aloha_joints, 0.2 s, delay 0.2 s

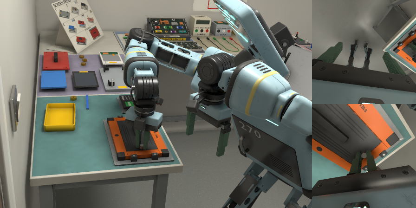R joints -34 130 69 120 102 -81 -148, 446 -225 41, 0 0 -100, -56 83 0, 15. L joints 148 19 -87 100 -64 97 -97, 431 34 192, 0 0 -100, 0 -100 0, 110. Torso joints 336. Base. Camera 1082 621 713, -56 -70 -44, -80 59 8
[2.578, 0.332, -1.516, 1.742, -1.114, 1.689, -1.691, 1.00, -0.599, 2.262, 1.203, 2.094, 1.778, -1.406, -2.583, 0.13, 0.336, 0.000, 0.000, 0.000]

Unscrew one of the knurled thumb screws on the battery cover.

[2.582, 0.332, -1.513, 1.740, -1.111, 1.692, -1.692, 1.00, -0.555, 2.272, 1.158, 2.096, 1.796, -1.382, -1.931, 0.27, 0.334, 0.000, 0.000, 0.000]
